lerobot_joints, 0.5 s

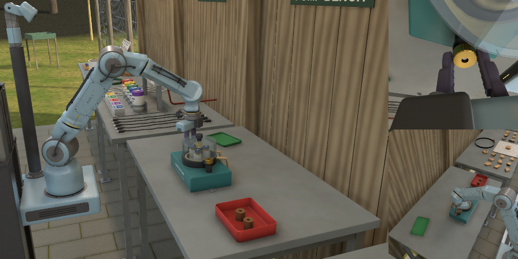R joints 22 29 17 94 -29 68 38, 573 -90 110, 0 0 -100, -85 -53 0, 28. Torso joints 395. Base. Camera 102 -1548 671, 30 90 -32, 95 -32 -1
{"j1.pos": 21.8, "j2.pos": 29.3, "j3.pos": 17.0, "j4.pos": 94.2, "j5.pos": -28.5, "j6.pos": 67.9, "j7.pos": 38.1, "grip.pos": 40, "t1.pos": 395.0, "forward.pos": 0.0, "left.pos": 0.0, "turn_left.pos": 0.0}

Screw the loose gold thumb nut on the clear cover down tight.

{"j1.pos": 12.0, "j2.pos": 28.8, "j3.pos": 0.5, "j4.pos": 93.5, "j5.pos": -18.9, "j6.pos": 67.7, "j7.pos": 92.2, "grip.pos": 28, "t1.pos": 395.1, "forward.pos": 0.0, "left.pos": -0.2, "turn_left.pos": 0.0}
